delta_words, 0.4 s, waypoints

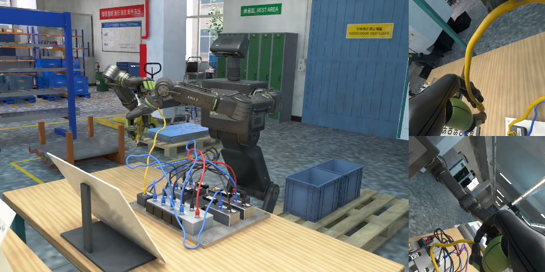R -194 210 1497, 50 79 -36, 80 -58 -15, 0, tips 18 36 107, 19 51 108, 7 45 63, -10 43 56, -22 42 51. L -245 333 1390, -2 100 -2, 97 2 -24, 15, tips 16 -32 125, 24 -63 125, 6 -61 126, -10 -40 66, -21 -39 60. Base. Camera 612, 1 23 97, 100 -3 0

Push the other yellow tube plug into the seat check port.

R right 0 open 1t501507497i501493496m500500501r500500500l500500500 L left 3 down 2 close 15t499495500i500503500m500505500r499500500l500500500 B500500500
